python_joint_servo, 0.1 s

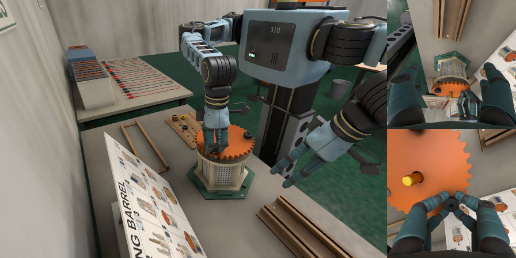R joints 88 -13 -95 64 -90 85 -170, 426 144 186, 0 0 -100, 39 92 0, 8, tips 19 -11 131, 19 13 131, -19 11 131, -19 -12 131. L joints 84 109 -92 130 -71 71 27, 318 330 215, 7 -42 -91, 98 17 0, 112, tips 19 66 131, 19 -66 131, -19 -66 131, -19 66 131. Torso joints 739. Base. Camera 704 511 538, -42 -73 -54, -86 50 -1
right.servo_j([1.532, -0.227, -1.661, 1.125, -1.575, 1.482, -2.960])
right.gripper.move(0.008)
right.move_thumb(0.019, -0.011, 0.131)
right.move_index(0.019, 0.013, 0.131)
right.move_middle(-0.019, 0.011, 0.131)
right.move_ring(-0.019, -0.012, 0.131)
left.servo_j([1.469, 1.898, -1.597, 2.273, -1.237, 1.239, 0.464])
left.gripper.move(0.112)
left.move_thumb(0.019, 0.066, 0.131)
left.move_index(0.019, -0.066, 0.131)
left.move_middle(-0.019, -0.066, 0.131)
left.move_ring(-0.019, 0.066, 0.131)
torso.move(0.739)
base.move(0.000, 0.000, 0.000)

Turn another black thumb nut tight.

right.servo_j([1.531, -0.231, -1.662, 1.119, -1.574, 1.482, -2.876])
right.gripper.move(0.000)
right.move_thumb(0.019, -0.004, 0.128)
right.move_index(0.019, 0.003, 0.127)
right.move_middle(-0.019, 0.000, 0.126)
right.move_ring(-0.019, -0.002, 0.127)
left.servo_j([1.469, 1.898, -1.598, 2.272, -1.237, 1.239, 0.464])
